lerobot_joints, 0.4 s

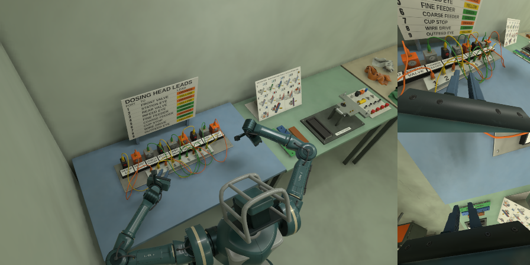R joints 127 41 -115 91 -83 105 -55, 491 -309 209, 6 -42 -91, 99 12 1, 20. L joints 91 83 -90 128 -109 27 23, 489 231 168, 75 -52 -41, -56 -83 0, 20. Torso joints 310. Base. Camera -259 411 1451, 57 -27 -77, -35 -93 7
{"right_j1.pos": 127.0, "right_j2.pos": 40.9, "right_j3.pos": -115.1, "right_j4.pos": 91.1, "right_j5.pos": -83.4, "right_j6.pos": 105.0, "right_j7.pos": -55.2, "right_grip.pos": 18, "left_j1.pos": 91.5, "left_j2.pos": 83.4, "left_j3.pos": -89.8, "left_j4.pos": 128.0, "left_j5.pos": -109.4, "left_j6.pos": 27.3, "left_j7.pos": 22.9, "left_grip.pos": 18, "t1.pos": 309.8, "forward.pos": 0.0, "left.pos": 0.0, "turn_left.pos": 0.0}

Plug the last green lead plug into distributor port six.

{"right_j1.pos": 127.1, "right_j2.pos": 40.9, "right_j3.pos": -115.1, "right_j4.pos": 91.0, "right_j5.pos": -83.3, "right_j6.pos": 105.1, "right_j7.pos": -55.3, "right_grip.pos": 18, "left_j1.pos": 95.0, "left_j2.pos": 100.3, "left_j3.pos": -86.9, "left_j4.pos": 127.9, "left_j5.pos": -74.4, "left_j6.pos": 31.6, "left_j7.pos": -12.3, "left_grip.pos": 18, "t1.pos": 308.7, "forward.pos": 0.1, "left.pos": 0.0, "turn_left.pos": 0.0}
